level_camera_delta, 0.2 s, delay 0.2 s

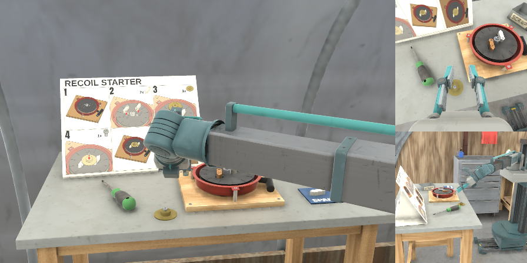R -47 370 903, 3 63 78, 100 0 -4, 33. Camera 1341, 0 29 96, 100 -1 0

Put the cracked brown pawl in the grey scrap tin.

R584495575500500500500
